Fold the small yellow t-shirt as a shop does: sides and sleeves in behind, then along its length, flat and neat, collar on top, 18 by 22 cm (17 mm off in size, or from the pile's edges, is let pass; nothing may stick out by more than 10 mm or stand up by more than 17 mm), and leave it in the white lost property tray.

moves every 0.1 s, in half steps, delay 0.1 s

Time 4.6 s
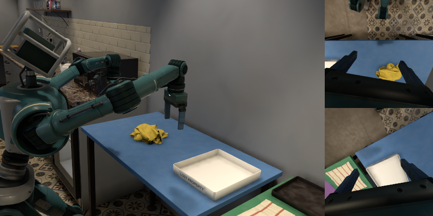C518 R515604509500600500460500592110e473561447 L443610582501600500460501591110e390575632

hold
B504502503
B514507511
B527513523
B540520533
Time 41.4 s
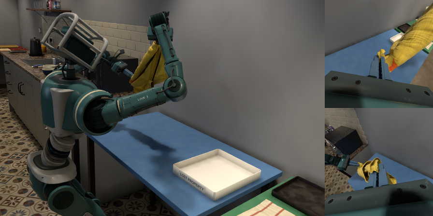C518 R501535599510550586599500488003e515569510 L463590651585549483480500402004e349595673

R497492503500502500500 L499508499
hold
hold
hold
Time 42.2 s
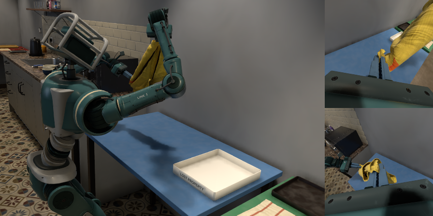C518 R500533600511550586599500487003e513566512 L463592651585550482480500402004e348595672

hold
hold
hold
hold
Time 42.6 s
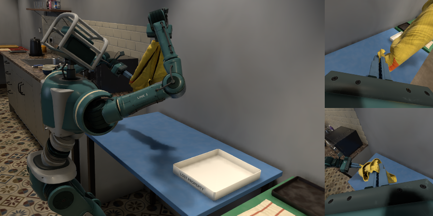C518 R500533600511550586599500487003e513566512 L463592651585550482480500402004e348595673

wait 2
R500500500 L510512487500500500510
L520524475e515500504
L529534464e525496506
L530534462500500500510e530498507
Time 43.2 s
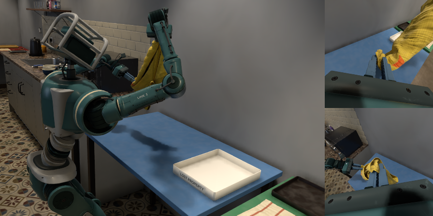C518 R500533600511550586599500487003e513566512 L465595648585550482480500402014e350595673

L524528468e524504507
L517520478500500500515e523508506
R500500500 L509510486e511504503
L500502492500502500527
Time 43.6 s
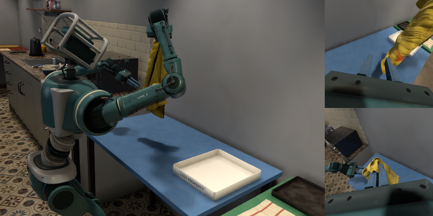C518 R500533600511550586599500487003e513566512 L470600642585550482480500402037e355596674

L484490498
L472480502500500500524
L466476505
L472478505
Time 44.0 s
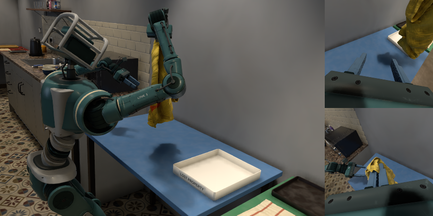C518 R500533600511550586599500487003e513566512 L467598641585550482479500402069e353595674

L484486504
hold
L500500500
hold
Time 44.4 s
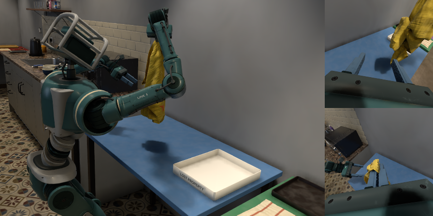C518 R500533600511550586599500487003e513566512 L464595642585550482479500402070e350595673

hold
hold
hold
hold
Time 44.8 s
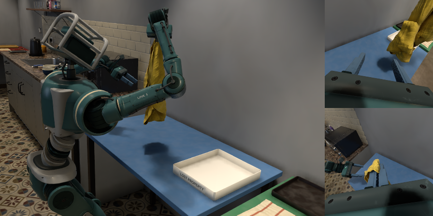C518 R500533600511550586599500487003e513566512 L464595642585550482479500402070e350595673

hold
hold
hold
hold
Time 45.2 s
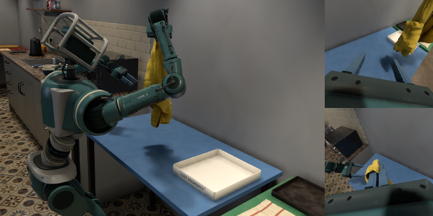C518 R500533600511550586599500487003e513566512 L464596642585550482479500402070e350595673

hold
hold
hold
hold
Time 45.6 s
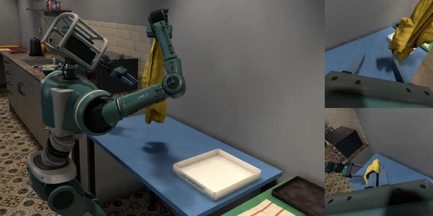C518 R500533600511550586599500487003e513566512 L464596642585550482479500402070e350595673

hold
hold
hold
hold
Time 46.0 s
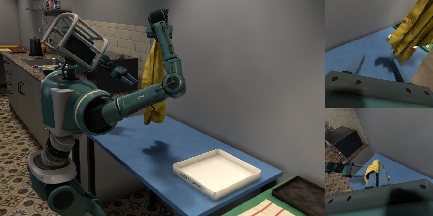C518 R500533600511550586599500487003e513566512 L464596642585550482479500402070e350595673

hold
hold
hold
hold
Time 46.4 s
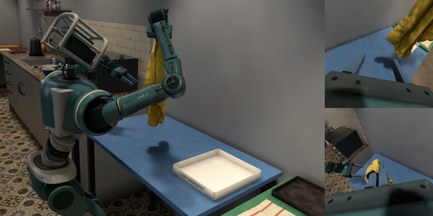C518 R500533600511550586599500487003e513566512 L464596642585550482479500402070e350595673

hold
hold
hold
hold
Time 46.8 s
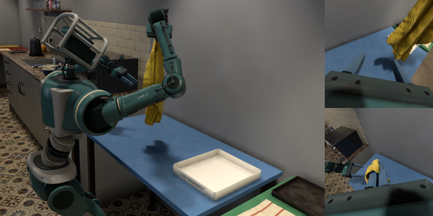C518 R500533600511550586599500487003e513566512 L464596642585550482479500402070e350595673

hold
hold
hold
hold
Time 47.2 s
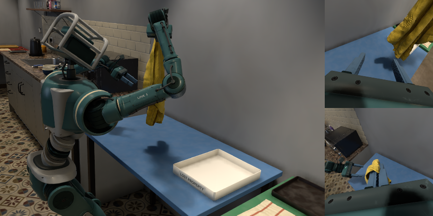C518 R500533600511550586599500487003e513566512 L464596642585550482479500402070e350595673

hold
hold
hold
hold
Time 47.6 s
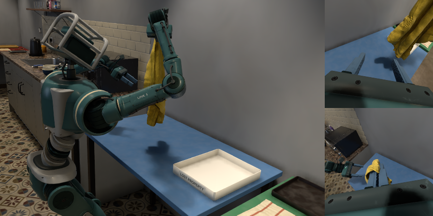C518 R500533600511550586599500487003e513566512 L464596642585550482479500402070e350595673

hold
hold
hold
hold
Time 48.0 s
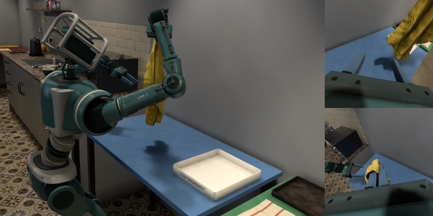C518 R500533600511550586599500487003e513566512 L464596642585550482479500402070e350595673

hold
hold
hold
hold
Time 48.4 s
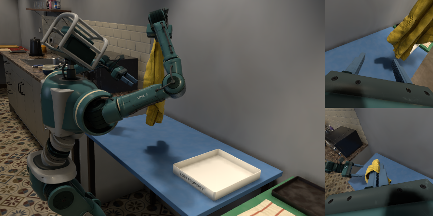C518 R500533600511550586599500487003e513566512 L464596642585550482479500402070e350595673

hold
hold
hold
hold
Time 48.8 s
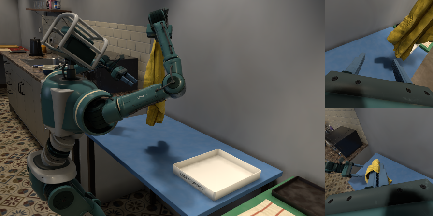C518 R500533600511550586599500487003e513566512 L464596642585550482479500402070e350595673

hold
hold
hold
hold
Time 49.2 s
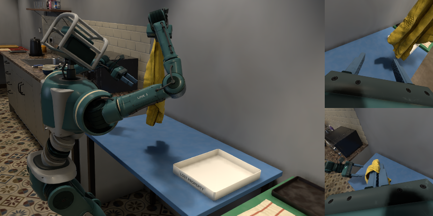C518 R500533600511550586599500487003e513566512 L464596642585550482479500402070e350595673

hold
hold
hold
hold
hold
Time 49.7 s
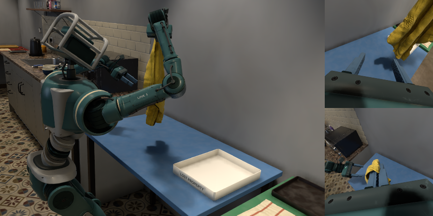C518 R500533600511550586599500487003e513566512 L464596642585550482479500402070e350595673

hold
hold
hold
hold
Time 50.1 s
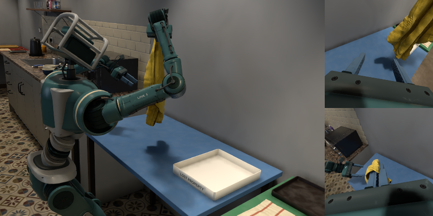C518 R500533600511550586599500487003e513566512 L464596642585550482479500402070e350595673

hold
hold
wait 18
R503500500 L501500499
R506500500500504500500 L504500496
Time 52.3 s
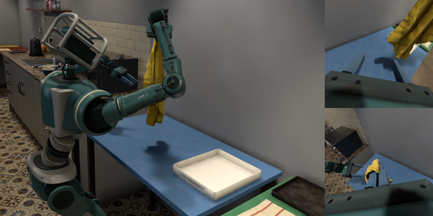C518 R500533600511550586599500487003e513566512 L464596642585550482479500402070e350595673

R510502502500508500500e497494491 L506502494500498500497
R511502500500510500500 L507502493
R514504500500512500500 L509502492499496499500
R517504500500514500500 L510502490499496499500
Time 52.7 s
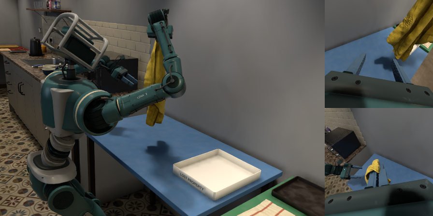C518 R502534600515550585599500483003e513565511 L465596641585550483480500402067e351595673

R518504502501516501500 L511504489500496500500
R521504502501518501500 L516502487501496499500
R524506502500520500500 L517502486501496499497
R527506502500522500500 L516504485499496499500
